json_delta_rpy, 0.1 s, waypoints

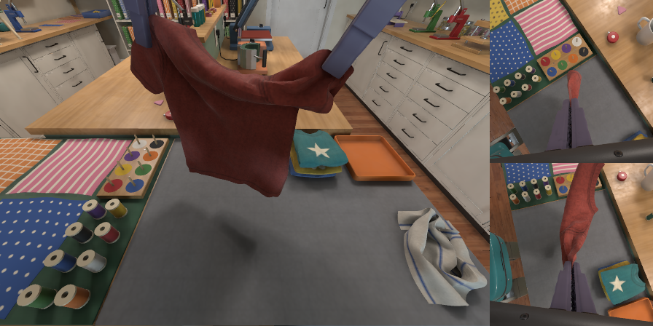R 375 -105 1191, 15 34 -93, 91 -41 -1, 3. L 496 155 1191, 11 23 -97, 91 -42 0, 3. Base. Head 0 46. Camera 151 0 1257, 70 0 -72, 0 -100 0

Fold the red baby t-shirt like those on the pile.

{"right": {"position": {"x": -1.1, "y": -2.1, "z": -0.1}, "rotation": {"roll": 0.0, "pitch": 0.0, "yaw": -0.1}, "grip": 0.00}, "left": {"position": {"x": -0.3, "y": 0.2, "z": -0.7}, "rotation": {"roll": 0.0, "pitch": -0.4, "yaw": -0.1}, "grip": 0.00}, "base": {"forward": 0.8, "left": 0.0, "turn_left": 0.0}, "head": {"pan": 0.0, "tilt": 1.0}}
